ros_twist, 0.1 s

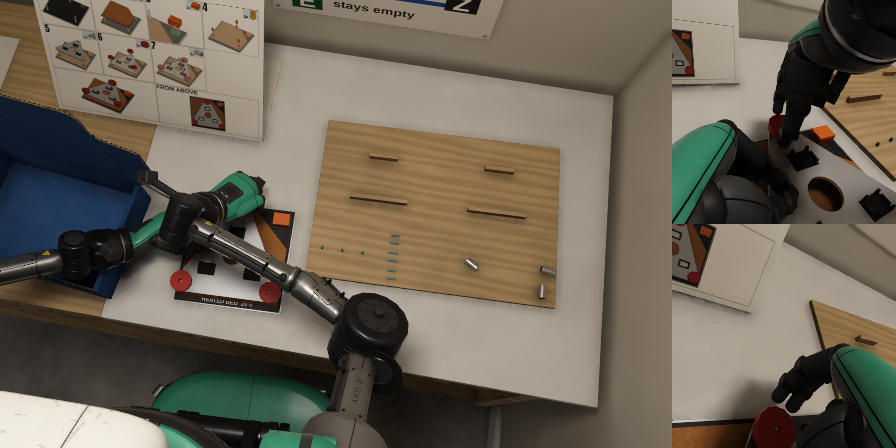R 487 -13 51, 0 0 -100, 84 -54 0, 41, tips 15 18 124, 24 74 125, 6 75 126, -10 40 62, -22 39 55. L 401 37 43, -19 -77 -61, -97 24 -1, 0, tips 16 -50 122, 17 -56 127, 6 -45 63, -10 -43 56, -22 -42 51. Base. Camera 124 -239 1146, 30 4 -95, 12 -99 0

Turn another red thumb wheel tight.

right_twist: {linear: {x: 0.000, y: 0.000, z: 0.021}, angular: {x: -0.01, y: -0.01, z: 2.07}}
right_gripper: {position: 0.041}
right_thumb: {thumb_x: 0.000, thumb_y: 0.000, thumb_z: 0.000}
right_index: {index_x: 0.000, index_y: 0.000, index_z: 0.000}
right_middle: {middle_x: 0.000, middle_y: 0.000, middle_z: 0.000}
right_ring: {ring_x: 0.000, ring_y: 0.000, ring_z: 0.000}
right_little: {little_x: 0.000, little_y: 0.000, little_z: 0.000}
left_twist: {linear: {x: 0.000, y: 0.000, z: 0.000}, angular: {x: 0.00, y: 0.00, z: 0.00}}
left_gripper: {position: 0.000}
left_thumb: {thumb_x: 0.000, thumb_y: 0.000, thumb_z: 0.000}
left_index: {index_x: 0.000, index_y: 0.000, index_z: 0.000}
left_middle: {middle_x: 0.000, middle_y: 0.000, middle_z: 0.000}
left_ring: {ring_x: 0.000, ring_y: 0.000, ring_z: 0.000}
left_little: {little_x: 0.000, little_y: 0.000, little_z: 0.000}
cmd_vel: {linear: {x: 0.000, y: 0.000}, angular: {z: 0.00}}
